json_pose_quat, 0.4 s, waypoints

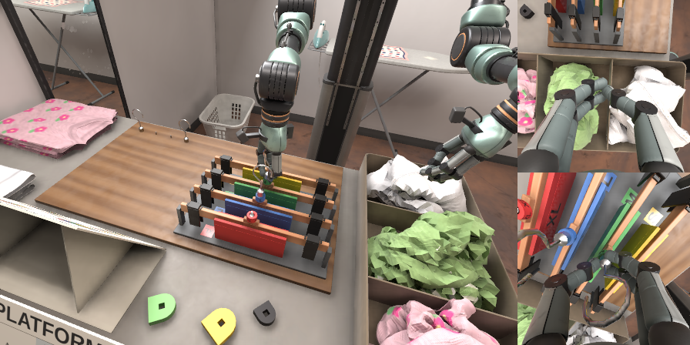R 618 -165 962, 0 0 -100, -82 -57 0, 5, tips 0 -13 145, 12 10 146, -12 10 146. L 588 181 1046, 1 -42 -91, -100 0 -1, 0, tips 0 6 144, 12 -3 146, -12 -3 146. Base. Camera 1127 -69 1397, -74 -18 -64, -29 96 6
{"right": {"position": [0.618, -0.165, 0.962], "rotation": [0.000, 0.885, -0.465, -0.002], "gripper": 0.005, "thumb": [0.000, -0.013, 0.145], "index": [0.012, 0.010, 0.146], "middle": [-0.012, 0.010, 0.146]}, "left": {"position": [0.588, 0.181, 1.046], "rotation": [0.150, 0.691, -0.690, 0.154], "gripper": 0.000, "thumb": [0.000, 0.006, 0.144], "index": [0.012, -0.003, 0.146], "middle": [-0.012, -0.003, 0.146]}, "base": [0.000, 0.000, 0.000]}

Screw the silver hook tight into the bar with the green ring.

{"right": {"position": [0.619, -0.166, 0.962], "rotation": [0.000, 0.813, -0.582, 0.000], "gripper": 0.014, "thumb": [0.000, -0.017, 0.145], "index": [0.012, 0.014, 0.146], "middle": [-0.012, 0.014, 0.146]}, "left": {"position": [0.587, 0.180, 1.047], "rotation": [0.154, 0.692, -0.689, 0.151], "thumb": [0.000, 0.005, 0.144]}}
